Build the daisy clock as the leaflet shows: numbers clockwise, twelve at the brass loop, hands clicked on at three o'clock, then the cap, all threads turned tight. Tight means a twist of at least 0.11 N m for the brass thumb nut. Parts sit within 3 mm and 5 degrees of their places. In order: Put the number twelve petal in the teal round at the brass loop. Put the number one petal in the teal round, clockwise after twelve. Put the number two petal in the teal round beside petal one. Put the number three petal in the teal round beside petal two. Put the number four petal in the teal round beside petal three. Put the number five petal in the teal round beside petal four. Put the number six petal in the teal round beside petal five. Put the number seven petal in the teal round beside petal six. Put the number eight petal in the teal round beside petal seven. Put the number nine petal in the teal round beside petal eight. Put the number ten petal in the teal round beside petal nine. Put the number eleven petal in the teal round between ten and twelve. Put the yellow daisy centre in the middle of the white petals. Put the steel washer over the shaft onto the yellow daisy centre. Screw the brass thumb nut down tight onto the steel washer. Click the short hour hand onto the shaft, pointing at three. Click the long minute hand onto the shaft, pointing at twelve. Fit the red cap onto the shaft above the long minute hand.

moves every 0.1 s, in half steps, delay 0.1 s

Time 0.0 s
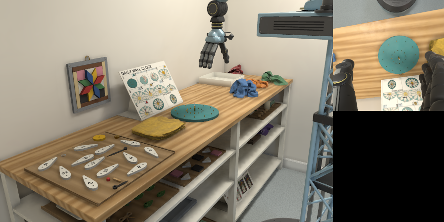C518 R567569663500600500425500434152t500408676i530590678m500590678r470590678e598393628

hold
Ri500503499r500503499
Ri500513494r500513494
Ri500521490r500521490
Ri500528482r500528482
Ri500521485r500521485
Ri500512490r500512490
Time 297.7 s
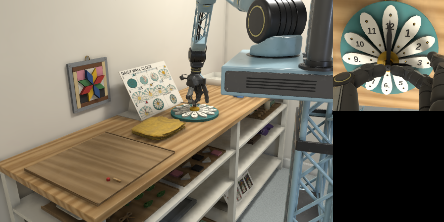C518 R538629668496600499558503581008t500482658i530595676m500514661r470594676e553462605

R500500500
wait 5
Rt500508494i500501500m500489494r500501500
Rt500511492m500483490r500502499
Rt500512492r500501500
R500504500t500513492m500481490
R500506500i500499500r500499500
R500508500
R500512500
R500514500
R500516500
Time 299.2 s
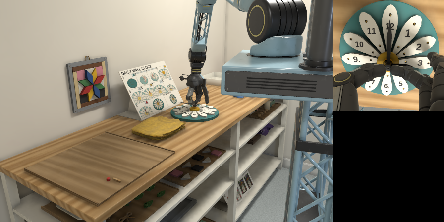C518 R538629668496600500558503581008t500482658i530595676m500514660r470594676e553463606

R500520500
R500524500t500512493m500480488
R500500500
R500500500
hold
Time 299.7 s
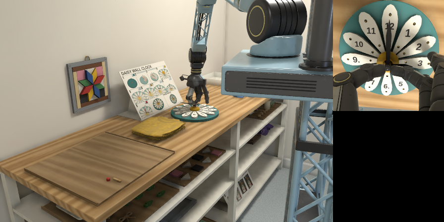C518 R538629668496600499558503581008t500482658i530595676m500513660r470595676e553463606

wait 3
Rt500509495m500486493
Rt500503499m500496498
Rt500499500m500501500
hold
Rt500498500
Rm500502500
Rt500496500i500502499m500505500r500502499
Rt500497500m500505500
Rt500499500i500514493r500514493
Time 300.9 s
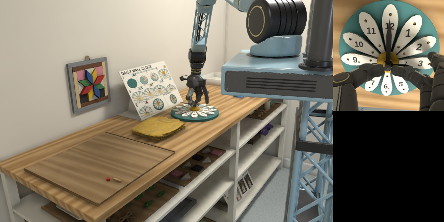C518 R538629668496600499558503581014t500479658i530595676m500516660r470595676e553463606

Ri500520489r500520489
R500496500i500520488r500517490
R500484500i500515489r500515489
R497468495i500511491r500511491
R487450474500498500500r500509493
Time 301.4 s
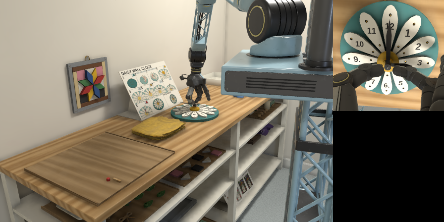C518 R538627668496600499558503581017t500479658i530618663m500519660r470617663e553462605

R473444446500496498500i500505496
R457458415500494498500r500503498
R444480393500494498500
R440496382500494500500
R439500380500492500500
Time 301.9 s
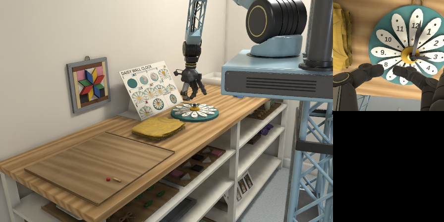C518 R526618646497600500555502584017t500479658i530625657m500519660r470625657e544446594

R439500380500490498500
R440500382498490498500
R440500382498490498500
R442500383500490498500
R440500381500490498500
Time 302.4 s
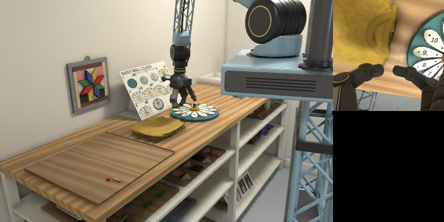C518 R513618618498600500548501588017t500479658i530625657m500519660r470625657e532440584

R439500380500490498500
R440500382500488500500
R442500383500488500500
R442500381500488498500
R440500382500488498500
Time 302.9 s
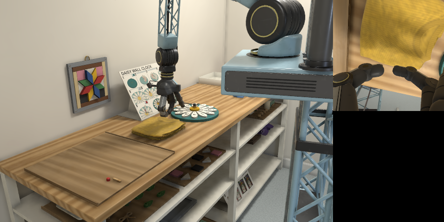C518 R497618588498600501539500592017t500479658i530625657m500519660r470625657e516436568

R440500382500488500500
R442500381502488500500
R440498382502488500500
R439498380500488498500
R440500382500490498500
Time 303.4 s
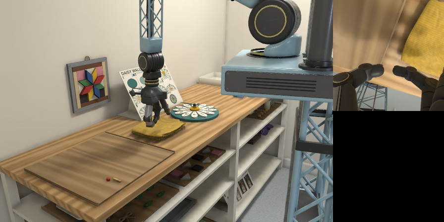C518 R482618557499600502529499596017t500479658i530625657m500519660r470625657e499434545

R442500383500490500500
R442500383500490500500
R442500385502490500500
R442500385502490500500
R442500383500490500500e477506386
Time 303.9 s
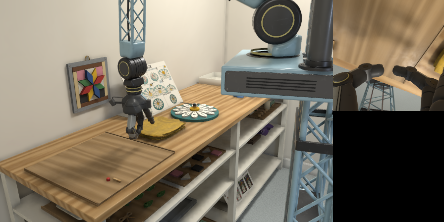C518 R467618527500600503520497598017t500479658i530625657m500519660r470625657e487435516

R440498383500490500500e484508387
R442502383500490498500e487512384
R442510383502492500500e488522386
R445526389502494500500e486536397
R457552417500494500500e473554428
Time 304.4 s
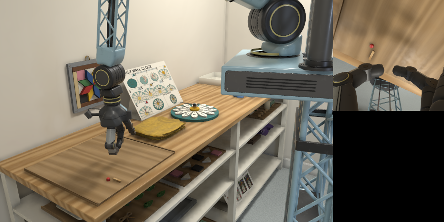C518 R451619497501600503513497599017t500479658i530625657m500519660r470625657e482438486

R473572446
R487566476
R498546492
R502522502
hold
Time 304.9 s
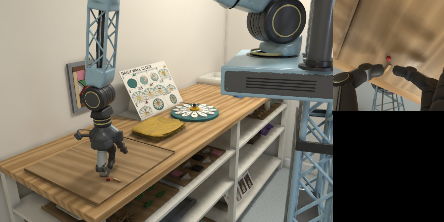C518 R446633487501600503511497599017t500479658i530625657m500519660r470625657e475452475

hold
hold
hold
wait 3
R496510503
R493520504
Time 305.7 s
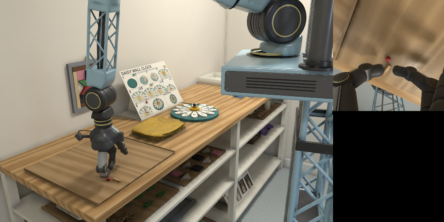C518 R446633487501600503511497599017t500479658i530625657m500519660r470625657e475452476

R493530504
R494530501
R498524500
R500518500
R498510500500500502500
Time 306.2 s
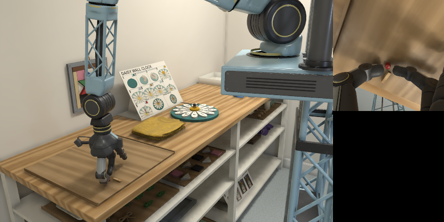C518 R445640488501600503511497599017t500479658i530625657m500519660r470625657e472458477

hold
hold
hold
Rt500504499m500496500
Rt500505499m500495500
Rm500495500
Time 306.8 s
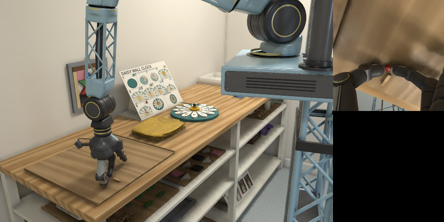C518 R445641488500600503511497599014t500480658i530625657m500517660r470625657e471459477

Rt500504500m500495500
Rt500503500m500495500
Rt500500501m500498500
Rt500500499m500497498
Rt500501498i500497503m500496497r500497503
Ri500494505r500494505
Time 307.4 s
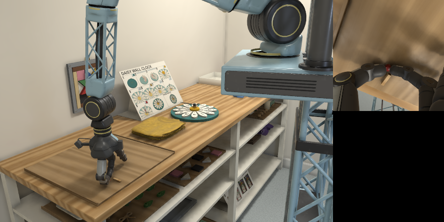C518 R445641488500600503511497599006t500483658i530625657m500513660r470625657e471459477

R500498500t500503498i500493506m500495498r500493506
R500496500i500494505r500494505
R500494502i500494504r500494505
R502488502t500504499
R500480500t500504498i500495504m500494497r500496503
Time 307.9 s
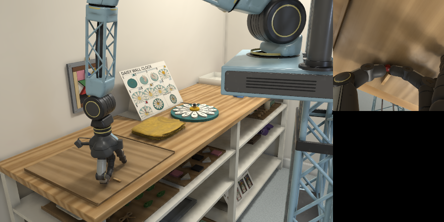C518 R445640488500600503511497599006t500483658i530615665m500512660r470616664e472459477

R502458502t500505498i500492505m500493497r500497502
R506428509t500505497i500492505m500492496r500496503
R517410533i500494504r500495503
R531416565i500493504r500494504
R547442595i500492504r500497502
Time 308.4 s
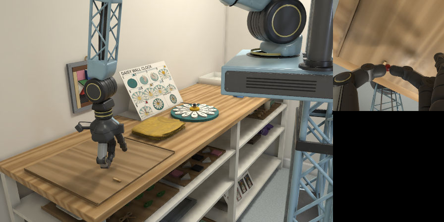C518 R447625492500600503511497599006t500483658i530607671m500512660r470609669e478447478

R555472611i500495503r500496503
R560490618i500496502
R561498620i500496502r500498501
R560500618i500497501r500502499
R560500618i500497501
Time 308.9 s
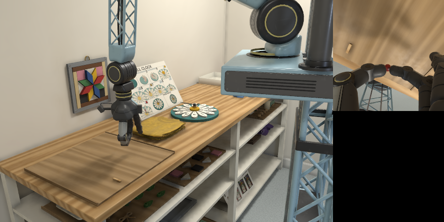C518 R462619521500600503511497599006t500483658i530598675m500512660r470604673e483437503

R560500618
R560500618498500498500i500498501
R560500618
R561500620
R562498618
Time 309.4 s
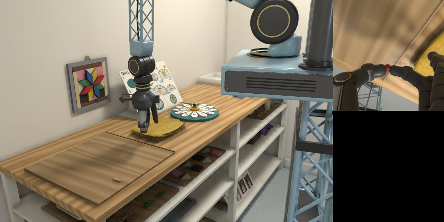C518 R477619551501600502510498599006t500483658i530595676m500512660r470606672e491436533

R562498618
R560500618
R560500618
R560500618500502500500
R560498618
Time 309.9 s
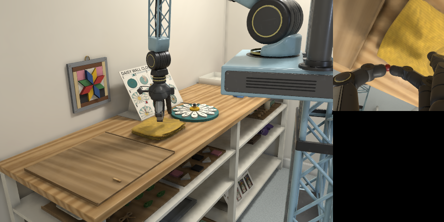C518 R493619582501600502510498599006t500483658i530595676m500512660r470606672e506436558

R560500618498500500500e578510584
R558500619e581512580
R560500618e575514571
R560498617
R560498617
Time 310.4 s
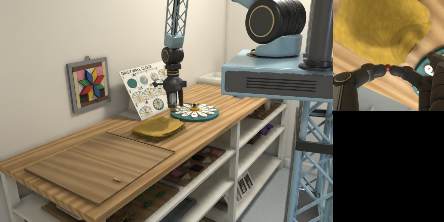C518 R508619612500600500511500599006t500483658i530595676m500512660r470606672e525439579

R562500618
R562500618
R560498618
R560498618
R560498618
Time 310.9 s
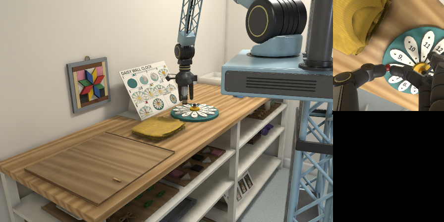C518 R524619642500600500511500599006t500483658i530595676m500512660r470606672e542445593

R557506611500500500500
R551512602
R538522576
R520526541
R507522513
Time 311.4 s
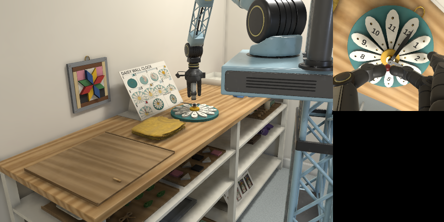C518 R537622667500600499510501599006t500483658i530595676m500512660r470606671e555456603

R500512500
hold
hold
R500500500
R502502500504500501500
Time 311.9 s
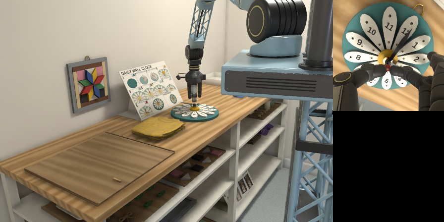C518 R537624668500600500511500599006t500483658i530595676m500512660r470606671e555459605

R502506500510500500500
R504508497512500500500
R499510496508500500500
R500508498
R502510500
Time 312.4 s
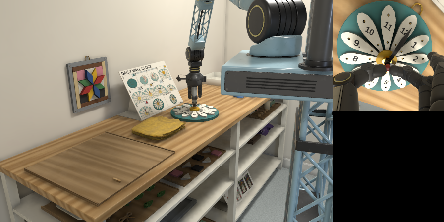C518 R537626668500600507511493599006t500483658i530595676m500512660r470606671e554458604

R502508500
R502508500
R500500500
hold
hold
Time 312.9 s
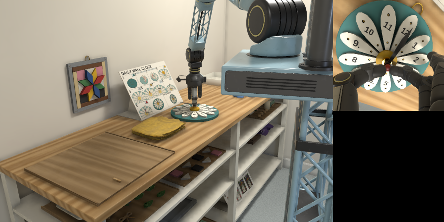C518 R537627668500600507511493599006t500483658i530595676m500512660r470606671e553459604

hold
hold
hold
R502500500500500498500
R504500499497500495500
R504500499497500495500
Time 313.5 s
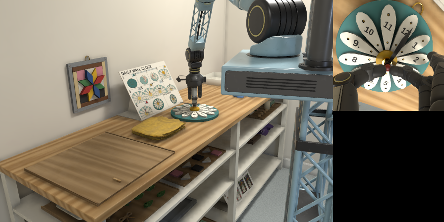C518 R537627668501600507511493599006t500483658i530595676m500512660r470606671e553459604

R504504499499500496500
R502506500
R502508500
hold
R500500500
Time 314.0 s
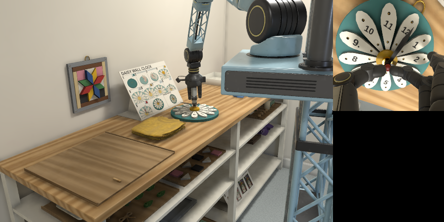C518 R538627668503600506510494599006t500483657i530595676m500512660r470606671e550460604

R502500500
hold
hold
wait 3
R504502499497500495500
R504502499496500489500
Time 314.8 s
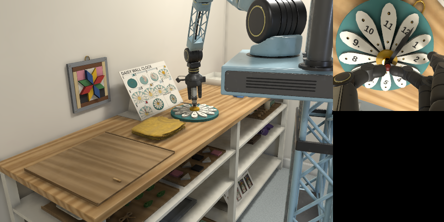C518 R538627668503600505510494599006t500483657i530595676m500512660r470606671e550460604

hold
R504506499
R504508499
R500500500
R502500500
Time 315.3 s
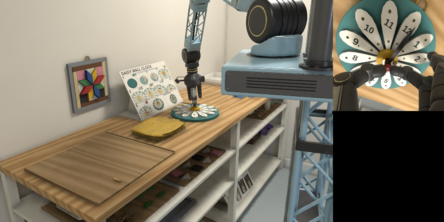C518 R538627668508600504510495599006t500483657i530595676m500512660r470606671e546461603

hold
R502500500
hold
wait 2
Rt500509496i500502499m500487493r500503498
R504502499t500511494m500483490
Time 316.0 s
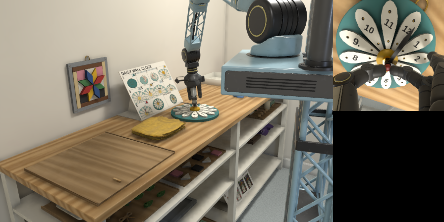C518 R538627668508600504510495599006t500483657i530595676m500512660r470606671e546461603

Rt500512494i500501499m500482490r500502498
R502506500i500499500r500501499
R502508500m500482489
R502510500t500511494
R502514500
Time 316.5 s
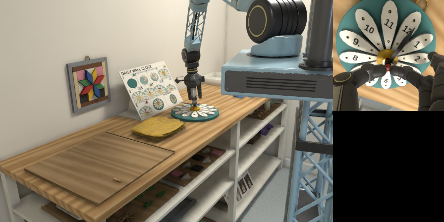C518 R538627668508600504510495599006t500484658i530595676m500512660r470604673e546461603

R504514499
R504518499
R504522499
R504524499
R502500502
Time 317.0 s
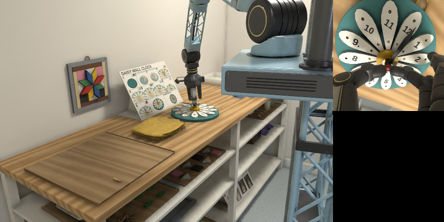C518 R538628668508600504510495599006t500483657i530595676m500513659r470604673e546462603

hold
hold
hold
hold
hold
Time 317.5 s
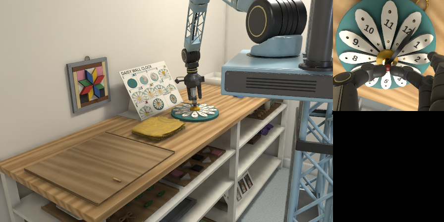C518 R538627668508600504510496599006t500483657i530595676m500512660r470604673e546462603

R500500500
hold
hold
hold
R500500500
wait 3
Rt500508496m500487493r500503498
Rt500502499m500496498r500501499
Rt500499500m500501500r500501500
hold
Rt500498500
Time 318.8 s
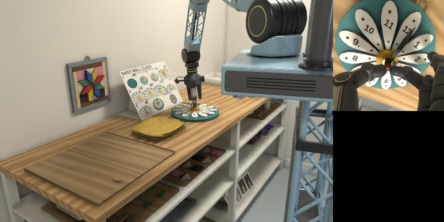C518 R538627668508600504510495599006t500483658i530595676m500512660r470601675e545461603

Rm500502500
Rt500496500i500504498m500505500r500502499
Rt500493500i500513493m500510500r500509494
Rt500492500i500517491m500510500r500512491
Rt500494500i500516490m500507500r500508494
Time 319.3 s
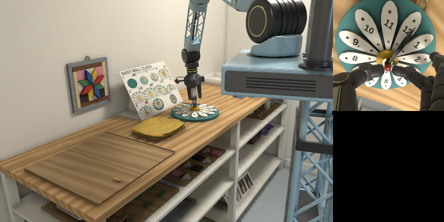C518 R538627668508600504510495599018t500478658i530602673m500519660r470608670e545461603

Rt500497500i500515490m500503500r500513490
Ri500513490
R500496500r500511491
R502488500i500506495
R504474499r500504496
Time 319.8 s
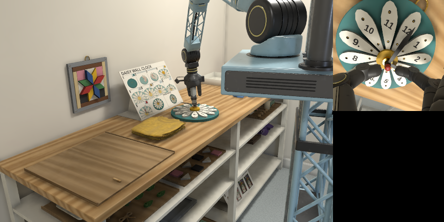C518 R538627668508600504510495599027t500474657i530622659m500524660r470620661e545461603

R507450496498500502500r500505496
R513426491496500503500i500501499
R531410480497500505500
R546410464497500507500
R567424450495500507500
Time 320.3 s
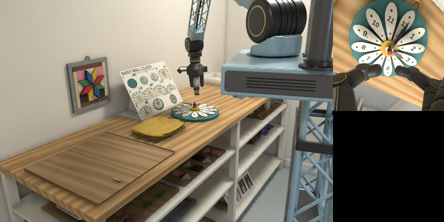C518 R542611665506600503510497599027t500474658i530624657m500524660r470624657e551449598

R578442440495500507500
R578460442495500505500
R566470450497500505500
R546480464496502503500
R528490478
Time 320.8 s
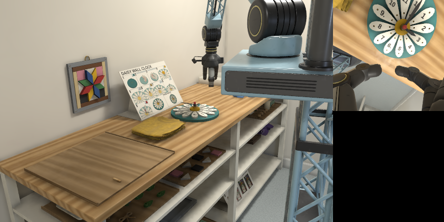C518 R560598651501600501510499599027t500474658i530624657m500524660r470625657e568431590

R512496489498500500500
hold
hold
hold
hold
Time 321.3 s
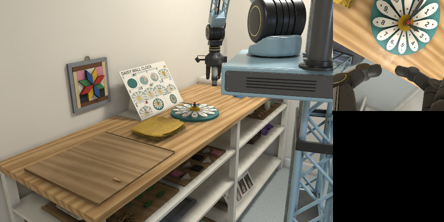C518 R562597649500600500510500599027t500474658i530624657m500524660r470625657e571429589

R500500500
hold
hold
hold
hold
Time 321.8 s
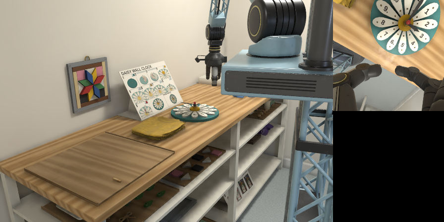C518 R562597649500600500510500599027t500474658i530624657m500524660r470625657e571429589

done
